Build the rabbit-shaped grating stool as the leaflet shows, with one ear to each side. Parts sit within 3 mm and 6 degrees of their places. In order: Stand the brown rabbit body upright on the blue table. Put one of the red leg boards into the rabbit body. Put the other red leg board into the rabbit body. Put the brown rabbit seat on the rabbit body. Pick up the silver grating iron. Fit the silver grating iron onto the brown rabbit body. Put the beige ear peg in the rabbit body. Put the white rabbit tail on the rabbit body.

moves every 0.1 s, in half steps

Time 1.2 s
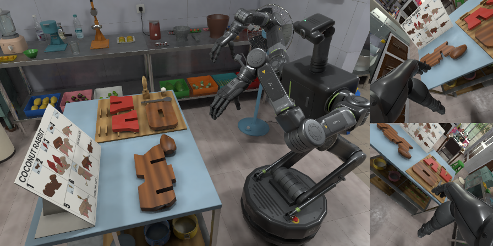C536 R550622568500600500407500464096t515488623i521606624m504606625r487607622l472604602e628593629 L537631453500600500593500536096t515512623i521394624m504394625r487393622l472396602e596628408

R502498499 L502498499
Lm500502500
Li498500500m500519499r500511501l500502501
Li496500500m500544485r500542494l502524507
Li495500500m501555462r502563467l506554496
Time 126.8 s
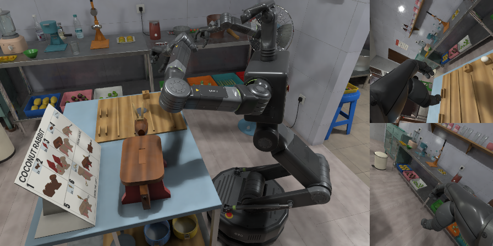C536 R523626647467594507434471569058t515510624i523583625m507583625r490540566l478539559e629616640 L464618537454588509551535421052t515487624i524419625m507420625r490460566l478460559e488604438

hold
hold
hold
hold
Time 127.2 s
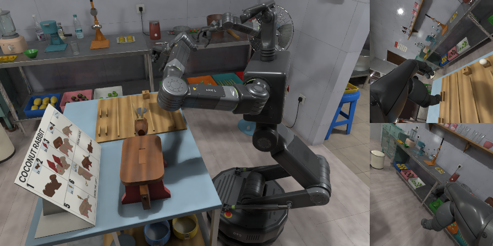C536 R525626648467594508435471570058t515510624i523583625m507583625r490540566l478539559e631616640 L464618540454588510550535421052t515487624i524419625m507420625r490460566l478460559e486604439

L503500501t500499500m500501500
L504516523494508501500
L508534549489514502500t500491499i500504500m500505499
L512552574483522503500t500498500i500502500m500502500
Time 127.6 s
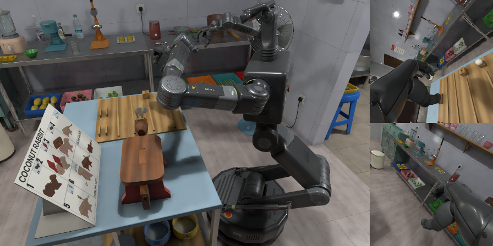C536 R525626648467594508435471570058t515510624i523583625m507583625r490540566l478539559e631615640 L465622546454588508545531416045t515483624i524421625m507423625r490460566l478460559e485605443

L514560590480526502500t500495500i500503500m500503500
L516566596479528503500t501485497i499508499m499508498r500500498l501500498e490510588
L517566597479528503500t500497500i500502500m500502500r500500501l501501500e495510592
L518566596480528505500t500504500m500498500r500500501e500510593
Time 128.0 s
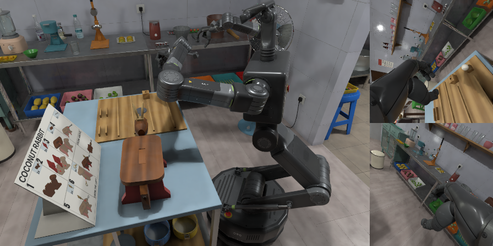C536 R525626648467594508435471570058t515510624i523583625m507583625r490540566l478539559e631616640 L468635564453588503528519406033t515475623i523426625m506427625r490460565l479461558e483607460

L518568596479528503500
L518568596480528505500l500500501
L516570593481528504500
L513578583483526503500
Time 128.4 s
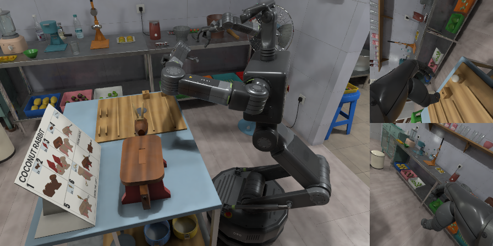C536 R525626648467594508435471570058t515510624i523583625m507583625r490540566l478539559e631615640 L471647581451587500512507401043t515482624i523424625m506424625r490460566l479461560e485611479

L511586568485520502500
L508586540492512502500
L504574514e504536519
L502546499
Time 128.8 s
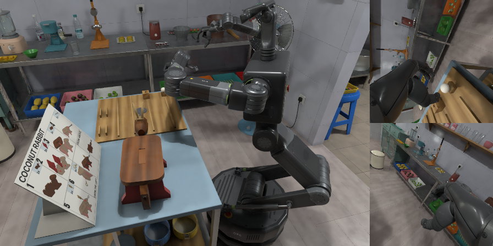C536 R525626648467594508435471570058t515510624i523583625m507583625r490540566l478539559e631615640 L472664590450587498503500400043t515482624i523424625m506424625r490460566l479461560e488619488

L501516497
hold
hold
hold
L491516496
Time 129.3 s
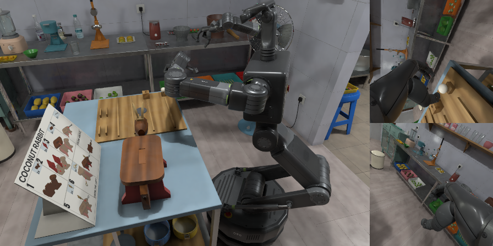C536 R525626648467594508435471570058t515510624i523583625m507583625r490540566l478539559e631615640 L472666590450587499502500400043t515482624i523424625m506424625r490460566l479461560e488619488

L481534495
L474546495
L473544498500502500500
L476542498
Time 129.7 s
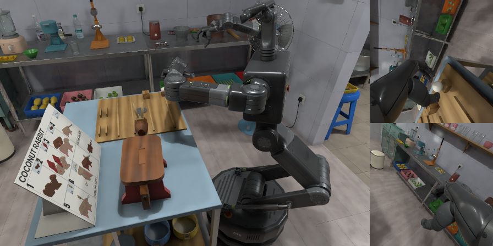C536 R525626648467594508435471570058t515510624i523583625m507583625r490540566l478539559e631615640 L468674590450587499502500400043t515482624i523424625m506424625r490460566l479461560e487624488

L480536498
L489522497
L495508496
hold
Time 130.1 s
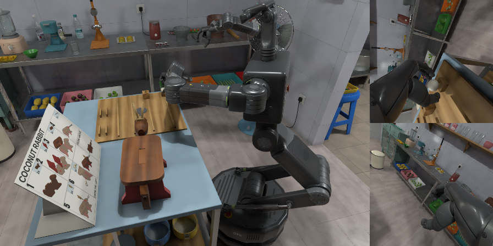C536 R525626648467594508435471570058t515510624i523583625m507583625r490540566l478539559e631615640 L465679590450587499502500400043t515482624i523424625m506424625r490460566l479461560e488627488

hold
hold
Lt500495500i500505500m500504500
L500496500
Lm500504500
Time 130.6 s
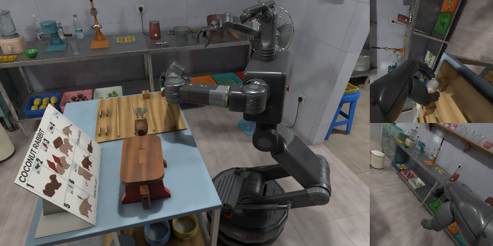C536 R525626648467594508435471570058t515510624i523583625m507583625r490540566l478539559e631615640 L465679590450587499502500400037t515479624i524428625m506427625r490460566l479461560e488627488

Lt500497500i500504500m500504500
Lt500497500i500504500m500504500
Li500504500m500504500
Lt500497500i500504500m500504500
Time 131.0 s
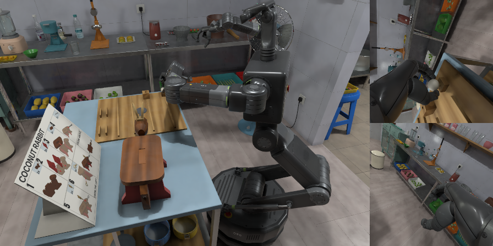C536 R525626648467594508435471570058t515510624i523583625m507583625r490540566l478539559e631615640 L465679590450587499502500400028t515476624i524432625m506432625r490460566l479461560e488627488

Lt500497500i500505500m500504500
Lt500501500i500499500m500504500
Li500499500m500504500
Lt500499500i500501500m500499500
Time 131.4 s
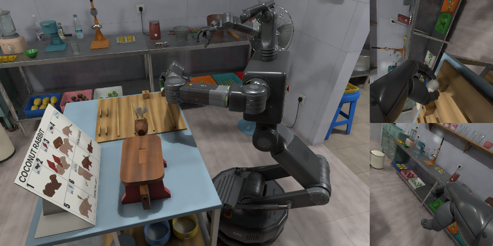C536 R525626648467594508435471570058t515510624i523583625m507583625r490540566l478539559e631615640 L465679590450587499502500400027t515477624i524433625m506436625r490460566l479461560e488627488

Lt501486497i499508498m500504498r500500498l500500499
Lt502477494i499512497m500507497r500500497l501500497
Lt501482495i499509497
Lt502480494i498511497m499509497r500500497l501499497
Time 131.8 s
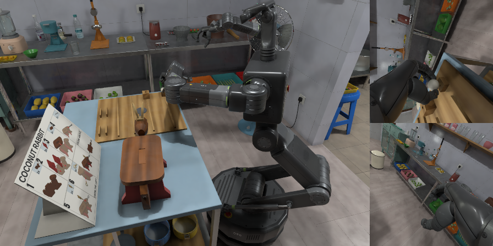C536 R525626648467594508435471570058t515510624i523583625m507583625r490540566l478539559e631615640 L465679590450587499502500400023t515473624i524435625m507436624r490460564l479461557e488627488

Lt503477493i498512496m499510496r500500497l501500497
L502486499t503476492
L502468499t503474492i498513496m500511496r500500497l500500498
L502450499500500500500t503474491l500500498
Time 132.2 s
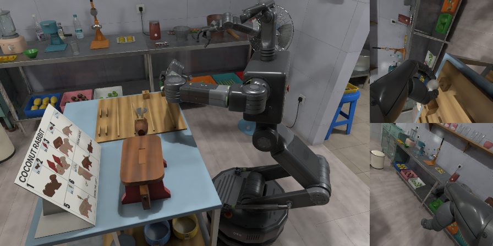C536 R525626648467594508435471570058t515510624i523583625m507583625r490540566l478539559e631615640 L465676590450587499502500400022t515473624i524436625m506437624r490460560l479461554e488626488

L502440496t504472490i498514495m500512495r500499497e499462503
L500426484500496500500t504470489i498515495m499513495l500499498
L495410461499494498500m499513494r500499498
L491406426498488497500t503469488i497516495
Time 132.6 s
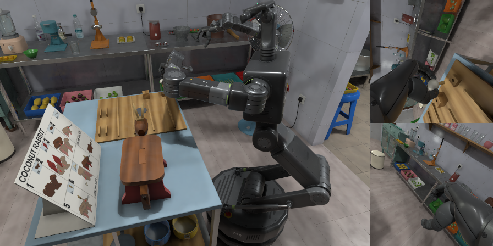C536 R525626648467594508435471570058t515510624i523583625m507583625r490540566l478539559e631615640 L465664588450587498503500400021t516472624i524436625m505436625r490459558l479460552e487618486

L487414393498482497500t503468487i497517494m500515493r499499499l500499499
L484422372497478495500e485448402
L483426363497478495500r500499499l500499499
L484426365496478493500r500499499
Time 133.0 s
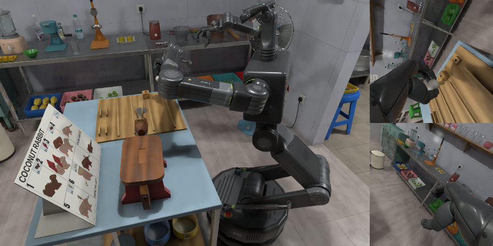C536 R525626647467594508435471570058t515510624i523583625m507583625r490540566l478539559e631615640 L461646562454588490517498402020t516472624i525437625m505437624r490458556l478459551e483609468

L486428364496476493500
L486428364497476495500
L486430361500474496500e519466395
L490434359504474495500
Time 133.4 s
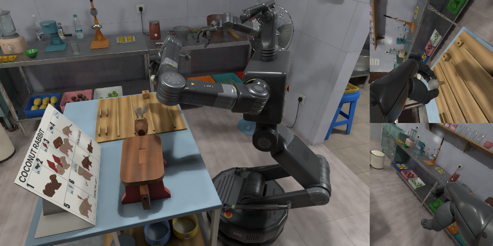C536 R525626648467594508435471570058t515510624i523583625m507583625r490540566l478539559e631615640 L458633537459589483533497406020t516472624i525437625m505437624r490458556l478459551e485603447

L494436354509472495500
L497440352513472494500
L501444350517470497500
L507450349522470498500
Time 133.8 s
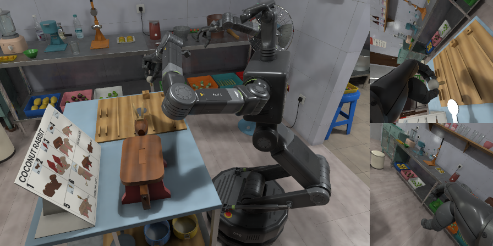C536 R525626648467594508435471570058t515510624i523583625m507583625r490540566l478539559e631615640 L458622509464592485550505413020t516472624i525437625m505437624r490458556l478459551e492603424

L512454348527468498500e577524372
L513454347531466500500e589530376
L515456346532466499500e600538384
L517462345534466498500
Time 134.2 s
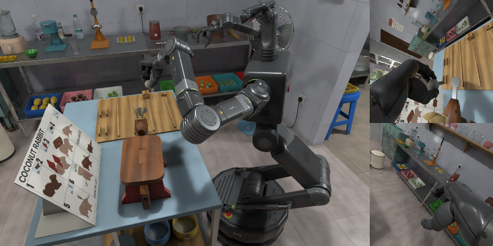C536 R525626647467594508435471570058t515510624i523583625m507583625r490540566l478539559e631615640 L460614480466594497567522429020t516472624i525437625m505437624r490458556l478459551e508609400

L518466347535468496500
L516474344535466493500t502468487r500499500
L516486344538468489500
L515498342540468485500
